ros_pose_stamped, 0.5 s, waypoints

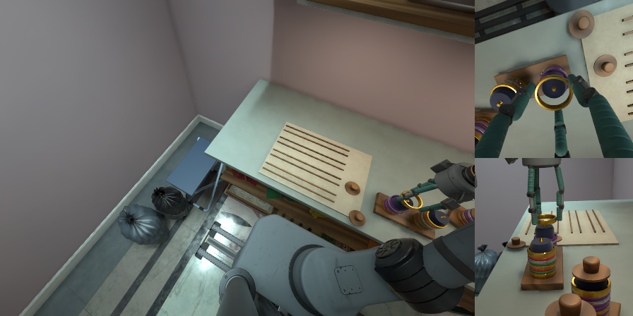R 480 -273 136, 0 0 -100, -43 90 0, 68. Base. Camera -2 201 788, 43 24 -87, 49 -87 0
pose: {position: {x: 0.4798, y: -0.2732, z: 0.1362}, orientation: {x: 0.222, y: -0.975, z: -0.001, w: 0.002}}
gripper: {position: 0.0682}
base: {forward: 0.0000, left: 0.0000, turn_left: 0.000}

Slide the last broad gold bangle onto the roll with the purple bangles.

pose: {position: {x: 0.4816, y: -0.2722, z: 0.0942}, orientation: {x: 0.223, y: -0.975, z: 0.001, w: 0.002}}
gripper: {position: 0.0631}
base: {forward: -0.0001, left: 0.0006, turn_left: 0.000}
